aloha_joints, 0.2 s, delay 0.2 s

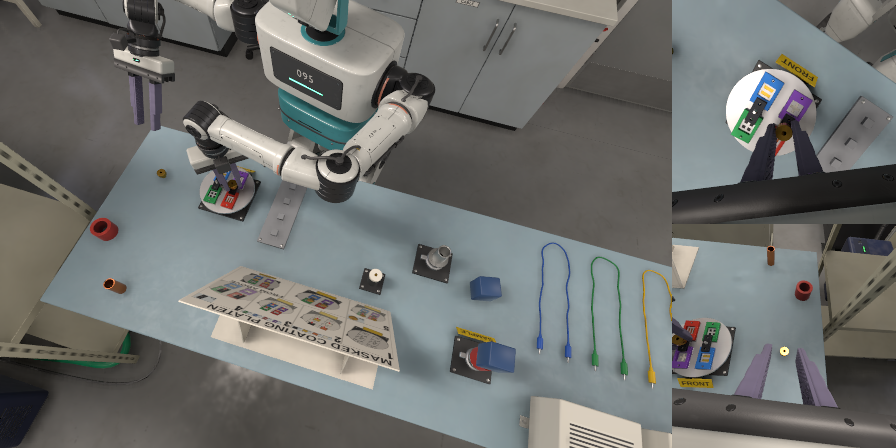R joints 92 89 -64 136 -91 81 39, 412 -318 190, 57 10 -82, 18 -98 0, 38. L joints 97 -1 -88 84 -83 92 -40, 400 -83 81, 0 -1 -100, -82 57 0, 23. Torso joints 284. Base. Camera 676 383 910, -36 -18 -92, -53 85 4
[1.691, -0.019, -1.544, 1.468, -1.450, 1.602, -0.691, 0.18, 1.607, 1.552, -1.122, 2.378, -1.594, 1.420, 0.677, 0.29, 0.284, 0.000, 0.000, 0.000]

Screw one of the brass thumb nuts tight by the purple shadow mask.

[1.668, -0.023, -1.519, 1.460, -1.476, 1.630, -1.568, 0.11, 1.607, 1.551, -1.123, 2.378, -1.595, 1.420, 0.677, 0.29, 0.284, 0.000, 0.000, 0.000]
